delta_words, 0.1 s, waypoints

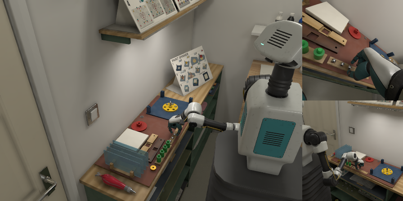R 130 929 1098, 0 100 0, -82 0 57, 14, tips 15 27 125, 15 67 126, 7 44 74, -10 41 66, -22 39 60. Base. Camera 970, -1 54 84, 100 1 0

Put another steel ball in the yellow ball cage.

R down 5 cw 1 open 1t500499500i500500500m500500499r500500500l500500500 B500500500
